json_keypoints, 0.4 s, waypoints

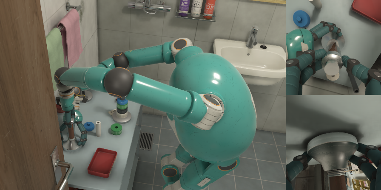R 586 66 781, -2 71 -70, -100 6 8, 73, tips 0 -48 145, 12 48 147, -12 36 146. L 583 66 910, 0 -1 -100, -11 99 -1, 26, tips 0 21 144, 12 -21 146, -12 -22 146. Base. Camera 361 991 1766, -7 -79 -60, -100 4 6
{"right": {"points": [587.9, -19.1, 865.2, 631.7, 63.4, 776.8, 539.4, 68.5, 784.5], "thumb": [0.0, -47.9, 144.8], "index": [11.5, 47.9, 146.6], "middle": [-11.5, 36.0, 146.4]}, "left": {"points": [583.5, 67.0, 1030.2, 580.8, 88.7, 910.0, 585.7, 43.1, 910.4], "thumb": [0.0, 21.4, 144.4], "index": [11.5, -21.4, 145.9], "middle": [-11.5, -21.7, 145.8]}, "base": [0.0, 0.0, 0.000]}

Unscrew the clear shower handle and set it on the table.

{"right": {"points": [587.1, -18.5, 863.0, 623.9, 63.8, 774.8, 546.2, 68.2, 780.9], "thumb": [0.0, -11.9, 137.8], "index": [11.5, 17.9, 142.5], "middle": [-11.5, 6.1, 138.5]}, "left": {"points": [583.0, 65.6, 1034.4, 572.4, 76.3, 914.3, 592.7, 52.6, 914.5], "thumb": [0.0, -8.7, 129.2], "index": [11.5, 3.4, 135.9], "middle": [-11.5, 0.6, 137.3]}, "base": [-0.1, 0.2, 0.000]}
